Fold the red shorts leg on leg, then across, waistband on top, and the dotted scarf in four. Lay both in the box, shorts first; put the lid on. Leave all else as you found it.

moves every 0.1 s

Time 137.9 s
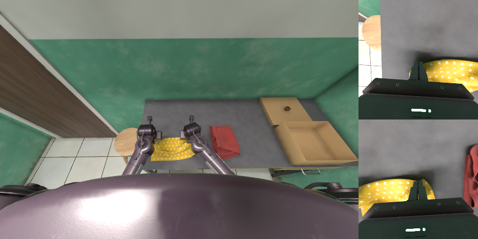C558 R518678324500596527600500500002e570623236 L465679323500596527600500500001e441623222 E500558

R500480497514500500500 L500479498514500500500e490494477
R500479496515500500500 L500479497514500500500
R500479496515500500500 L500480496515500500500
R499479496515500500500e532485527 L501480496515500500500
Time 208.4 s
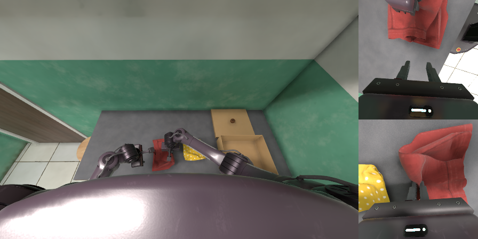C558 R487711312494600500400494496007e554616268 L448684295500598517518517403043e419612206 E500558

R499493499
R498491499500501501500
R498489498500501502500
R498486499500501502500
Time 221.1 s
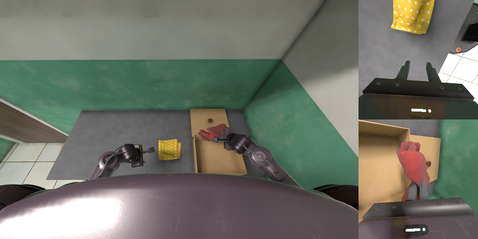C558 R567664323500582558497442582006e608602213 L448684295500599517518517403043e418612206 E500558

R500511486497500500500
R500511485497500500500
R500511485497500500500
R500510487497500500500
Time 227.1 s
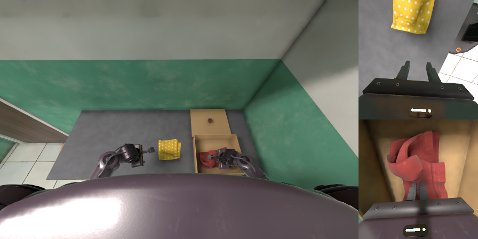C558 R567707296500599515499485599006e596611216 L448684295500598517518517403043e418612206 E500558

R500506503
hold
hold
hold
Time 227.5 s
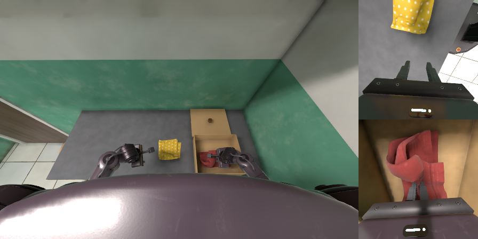C558 R567708297500599513500487599007e595612218 L448684296500598517518517403043e418612207 E500558

R500498499499500500500
R500491498498500500500
R500488498497500500500
R500487496497500500500
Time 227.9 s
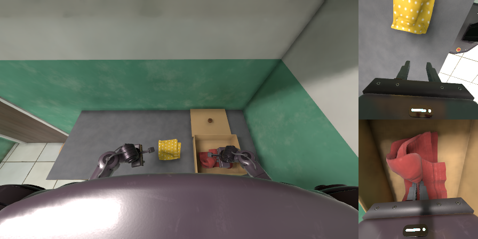C558 R567704296500600510500490600006e594613216 L448684295500599517518517403043e418612206 E500558

R500488494497500500500
R500490493497500500500
R500493493497500500500
R500496493496500500500
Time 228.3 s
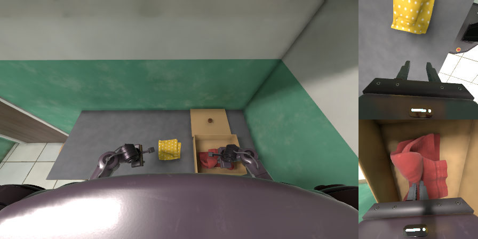C558 R567700293500600505500495600006e591614215 L448684295500598517518517403043e418612206 E500558

R501498492495500500500
R500500491495500500500e486506499
R499501488495500500500e486506498
R499501486495500500500e489505499
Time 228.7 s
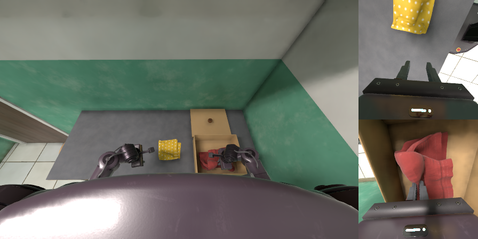C558 R567700289500600498500502600006e586616214 L448684295500598517518517403043e418612206 E500558

R500501486495500500500e490504500
R500502487494500500500
R500503489494500500500
R500503491495501500500
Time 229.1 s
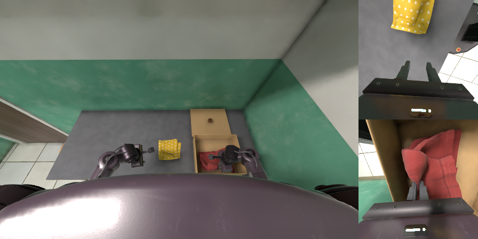C558 R567701285500600490500510600006e581618215 L448684295500598517518517403043e418612206 E500558

R500503493496501500500
R500504494496500500500
R499506495497499500500
R500507495497500500500
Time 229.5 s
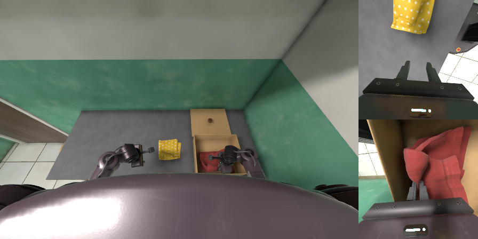C558 R567704282500599485500515599006e579619216 L448684295500598517518517403043e419612206 E500558

R501507495497500500500
R500508496497500500500
R500509497497500500500
R501509498497500500500
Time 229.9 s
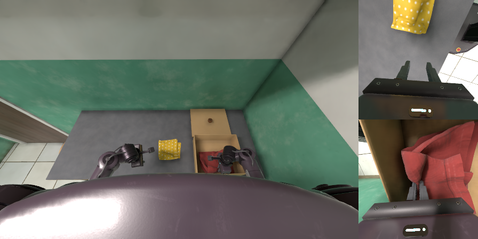C558 R567707281500598480500520598006e579620219 L448684295500598517518517403043e418612206 E500558

R501506498
hold
hold
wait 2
R499500503
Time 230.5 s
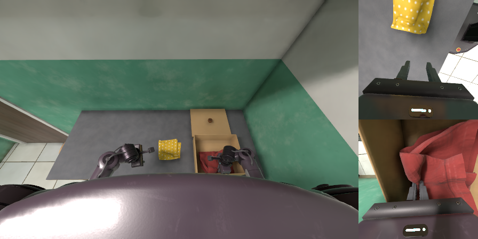C558 R567708281500598479500521598006e579620220 L448684295500598517518517403043e419612206 E500558

R499500506501500500500
R500500507
R500500506501500500500
R500500506
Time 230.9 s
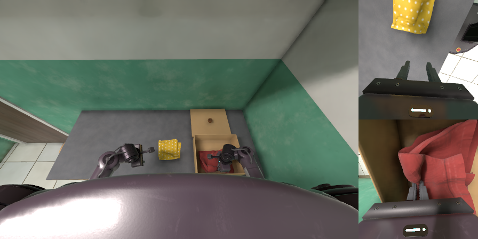C558 R567708283500598480500520598006e579620222 L448684295500599517518517403043e419612206 E500558

R500500506502500500500
R500500507
R500501506
R500501506501500500500
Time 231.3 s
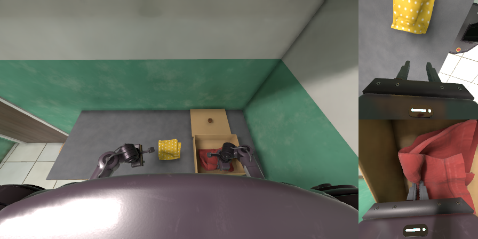C558 R567709286500598481500519598006e579620224 L448684295500598517518517403043e419612206 E500558

R500500507502500500500
R500500507503500500500
R499500507504500500500
R499500507504500500500
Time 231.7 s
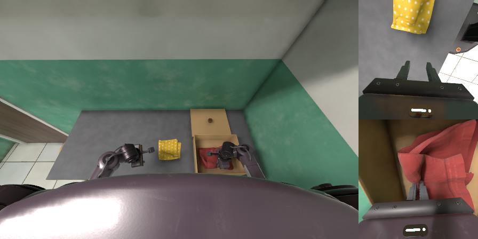C558 R567709289500599484500516599006e581620224 L448684295500598517518517403043e419612206 E500558

R500500507504500500500
R500500507505500501500
R500500506505500501500
R500500504503500500500
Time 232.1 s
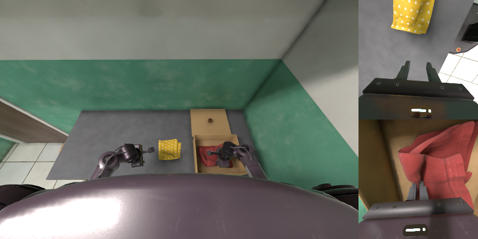C558 R567708292500600490500510600006e584619223 L448684295500598517518517403043e419612206 E500558

hold
hold
hold
hold
R500500498501500500507
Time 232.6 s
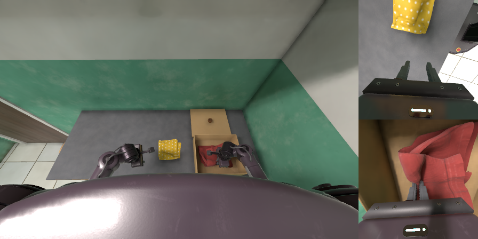C558 R567708292500600491500509600006e585619223 L448684295500598517518517403043e419612206 E500558

R500500497501500500519
R500500496
R500500496500500500532
R500500496
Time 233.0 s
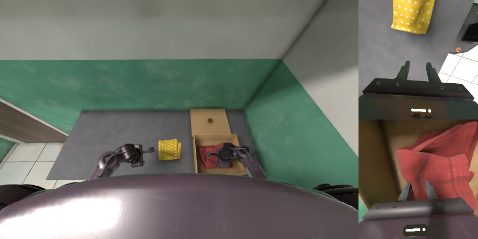C558 R567709291500600491500509600038e585618222 L448684295500598517518517403043e418612206 E500558

R500499496500500500516
R500499497
R500499497500500500512
hold
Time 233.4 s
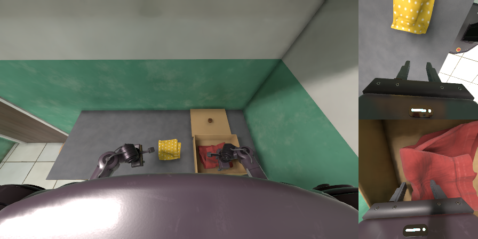C558 R567708290500600491500509600063e585618221 L448684295500598517518517403043e418612206 E500558

R500498498
R500495498501500500500
R500491499
R500485499502500500500
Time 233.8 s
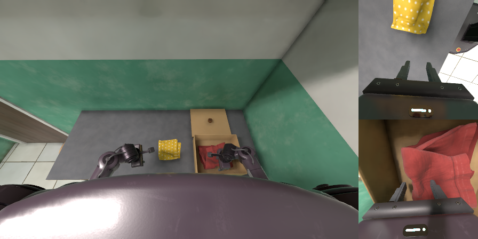C558 R567705290500600492500508600063e585618220 L448684295500599517518517403043e418612206 E500558

R499480499
R499478499501500500500
R499476500502500500500
R499472501504500500500
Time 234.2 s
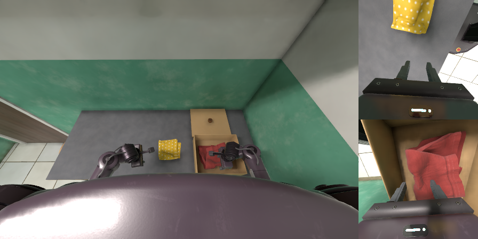C558 R567695290500600496500504600063e581618216 L448684295500599517518517403043e418612206 E500558

R498468501506500500497e472503487
R495465502507500500500e454504486
R493465502507500500500e445503489
R492470502506500500500e462500490
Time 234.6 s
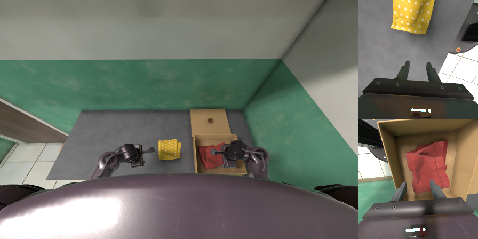C558 R565680291500600506500494600060e564620211 L448684295500598517518517403043e419612206 E500558

R491479502506500500500e486495488 L500500499500500500503
R488488503e501496488 L502500500500501500500
R484495502502500501500e505497492 L503499500499502499500
R476498502e512498496 L504499500499502499500
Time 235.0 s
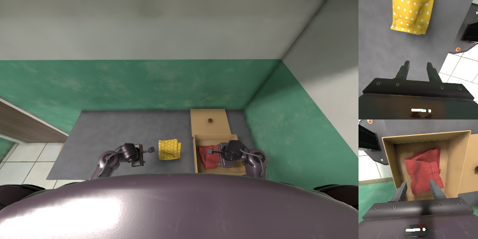C558 R560676292499599511500489599060e561618206 L448684295501599517517516403046e420613207 E500558

R470499502501500501497 L504500500499502500500
R464498503501500501497 L504500501499502500500
R460498504 L506500501499502499500
R457499503501500501500 L507500502499502499500
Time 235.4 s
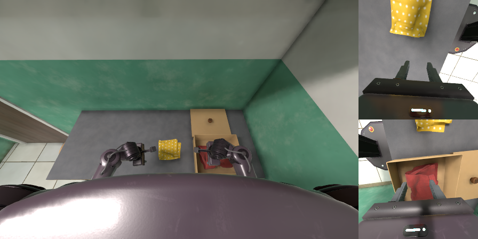C558 R544675294499599512500488599060e569618208 L450684296502599515514515402046e423615208 E500558

R456499503501500502500 L508500502498503499503
R457499504 L509500502
R457499504 L509501502499502499505
R459499504501499501500 L509501502499502499500
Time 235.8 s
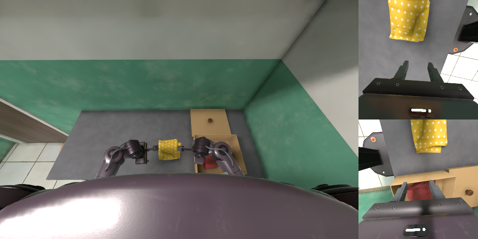C558 R522675296497599513500487599057e573621218 L454685297504599512510512401051e427617210 E500558

R463499504501499502500 L509501502499502499500
R469499503501500502500 L510501502499502500500
R473500503 L510501502499502500500
R479502503499500501500 L510501501499502499500
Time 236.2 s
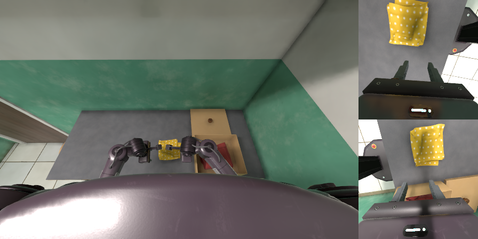C558 R509675298496599513500487599057e571623228 L459685299505599511507510401051e430619213 E500558

R482505502498500502500 L511502501498503499503
R484510502498500501500 L512505501498503500500
R486515502498500501500 L513506502499502500500
R488520502497500501500 L514507502499502500500
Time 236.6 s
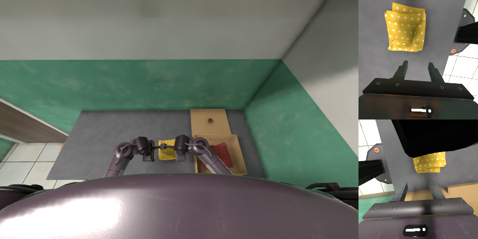C558 R502681299494599509500491600057e568624233 L464688300506600508503508400054e432620216 E500558

R489522502497500501500 L514508501498502499500
R491523502498500501500 L515508501499502499500
R494522501498499501500 L515507501499502500500
R498514500 L508504500
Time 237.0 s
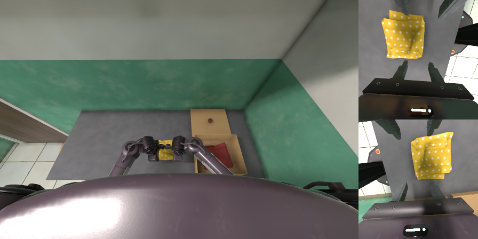C558 R499691300493600505500494600057e567624240 L470691300507600505500505400054e432621221 E500558

R499504499 L504501499
hold
hold
hold
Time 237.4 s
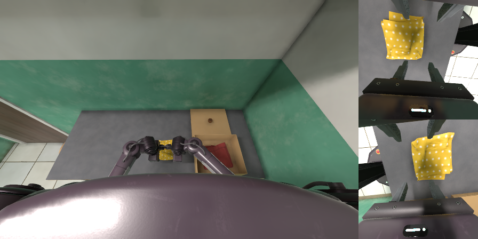C558 R498691300493600506500494600057e567624240 L470692300507600505500505400054e431621221 E500558

hold
L501500500
hold
L501500500
hold
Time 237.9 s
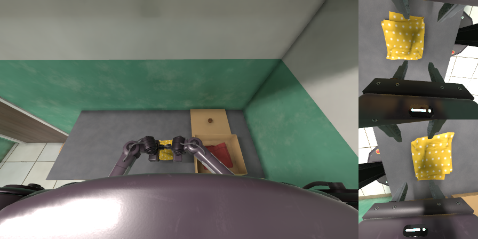C558 R498691300493600506500494600057e567624240 L470692301507600505500505400054e431621221 E500558

hold
hold
R500509501499500500500 L501508499500501500500
R500517502 L502516500
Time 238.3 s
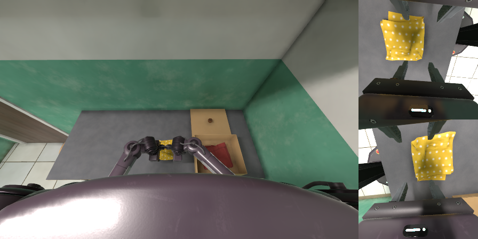C558 R498693301493600505500495600057e567624241 L470693301507600505500505400054e430621223 E500558

R500519503 L501519501
R501519502500501500497 L501518501
R501518501 L501517500499500500500
R501516501499500500500 L502515499
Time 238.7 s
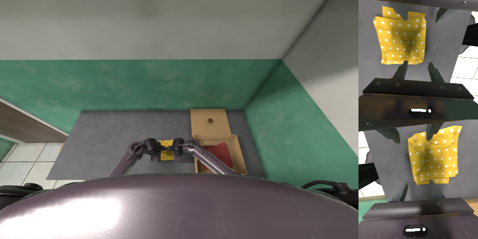C558 R499702302494600504500496600057e568623245 L471703301507600504500504400054e427621227 E500558

R501514501 L502513499
R500512500 L501512500
R500511500 L500511500500500499500
R501510500 L500510499
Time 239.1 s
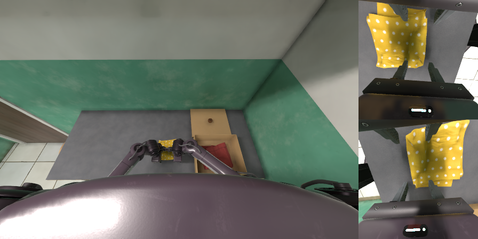C558 R498707302494600503500497600054e567623248 L471708302507600504500504400054e425621229 E500558

R501508499 L501508499500500500500
R501507499 L501507499
R500507500 L501506499
R500506500 L500506499
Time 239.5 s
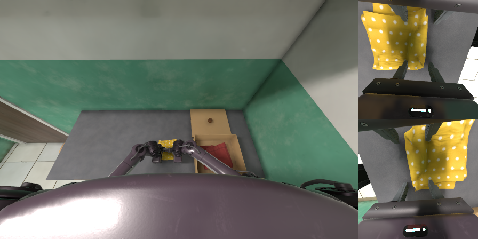C558 R498712303494600503500497600054e566622250 L471712301507600504500504400054e425621231 E500558

R500505499 L500506499
R500505498 L501505499
R501504499 L501503499
R501502499 L500502499
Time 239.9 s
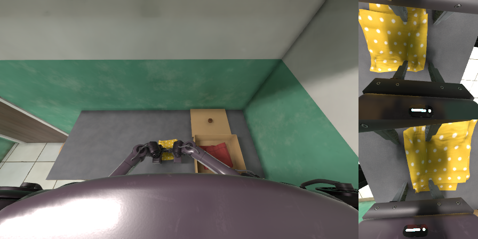C558 R498714302494600503500497600054e566622250 L471714301507600504500504400054e425621232 E500558

hold
hold
R501501501499500500493 L500501501500500500494
R501501502499500500487 L500501503500500500487
R501501504 L500501504
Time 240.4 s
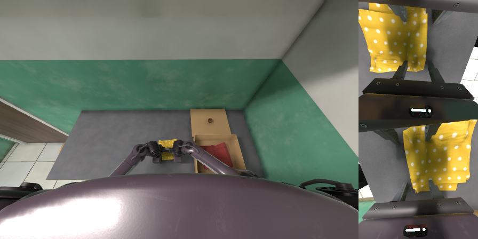C558 R498714303493600503500497600054e565622252 L471714302507600503499503400054e426621233 E500558

R500501504500500500480 L500501505500500500481
R501500505 L501501502
R501501503500500500481 L501501502500500500490
R500501501 L501501503500500500490
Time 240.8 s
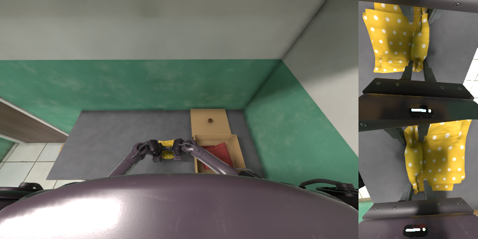C558 R499714305493600503500497600027e564622252 L471714304507600504499504400025e426621234 E500558

R500501501500500500490 L500501501500500500493
R500501503500500500490 L500501502
R501501502500500500494 L500501503500500500493
R501501503 L500501504
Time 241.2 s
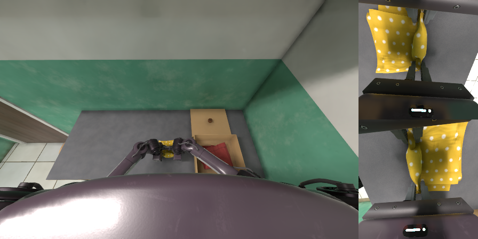C558 R498714307493600503501497600011e564622253 L471714306507600504499504400012e426622235 E500558

R501501503500500500496 L500501503499500500496
R501501504 L500501503
R501501503 L500501503500500500495
R501501504 L500501503
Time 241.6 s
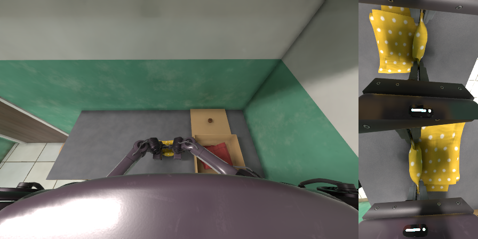C558 R498714308493600503501497600006e563622254 L471714307507600503499503400003e427622237 E500558

L500501502
R501501502500500500500
hold
hold
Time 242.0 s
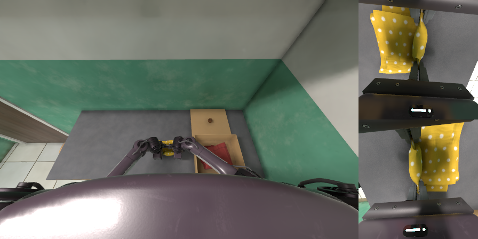C558 R498714309493600503500497600006e563622255 L471714308508600503499503400003e428622237 E500558

hold
R501498501 L500498501
R501495501501500500500 L500495501501500500500
R501492501 L500492501
R501490500502500500500 L500490501502500500500
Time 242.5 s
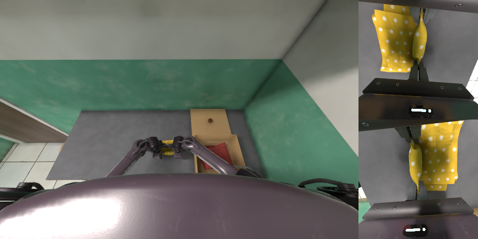C558 R499712309493600503500497600006e564622253 L471712308508600504499504400003e427622236 E500558

R501489500 L500489501
R501489500501500500500 L500489500
R501488501501500500500 L500488501501500500500
R501488501501500500500 L500487502
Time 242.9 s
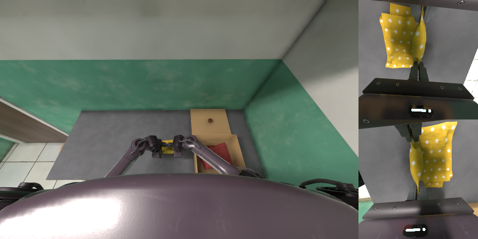C558 R499707309493600506500494600006e565622252 L471707309508600506499506400003e427622234 E500558

R500486502502500500500 L500486503502499501500
R500485502503499500500 L501485502503499501500
R501483503503499500500 L500484502503499500500
R501482503503499500500 L499482503503499500500
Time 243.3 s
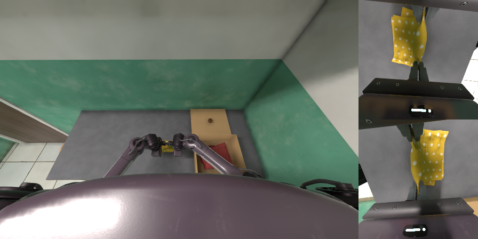C558 R499700311493599509500491600006e567622251 L471700310507599510500510400003e426621232 E500558

R500480504503499500500 L500480504503499500500
R500480504502499500500 L500479504502499500500e507501494
R500479505502499500500 L500479503502499500500e508502493
R500479506503499500500 L500479504503499500500e506502495
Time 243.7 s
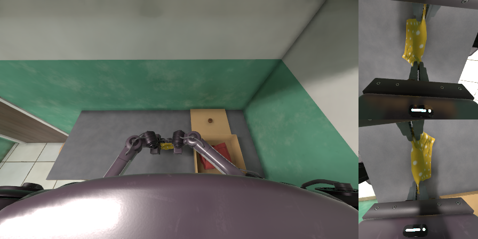C558 R499692313493599513498487599006e568622249 L471692313507599514502514401003e428622229 E500558

R501479506503499500500 L500479505503499500500
R501479507503499500500 L500479505503499501500
R500479508503498501500 L501479506503498501500
R500479510504496501500 L501479508504496501500
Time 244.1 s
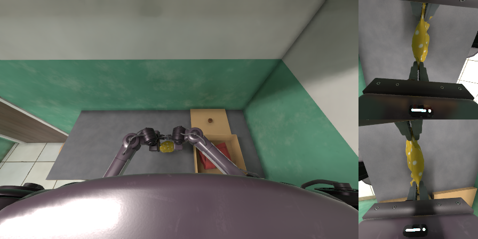C558 R499683316493598517496483598006e567623249 L471683315506598518503518402003e430622228 E500558

R500478512504495500500 L500478509504495501500
R500478514504495500500 L500478510504495500500
R500478516504495501500 L500478511504495500500
R500478517504495501500 L500478512504495501500
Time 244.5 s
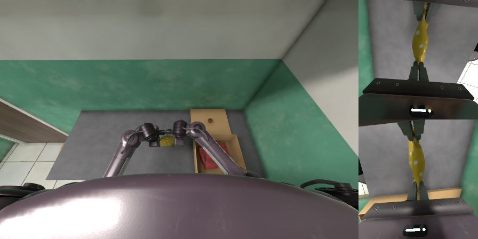C558 R498673323490597523489476596006e565622250 L471673320504597525511524404003e432623228 E500558

R500478518504495500500 L500478513505495501500
R500479519505495500500 L501479513505495501500
R499481519505495501500 L501481513504495501500
R500482519504495501500 L501483513504495500500
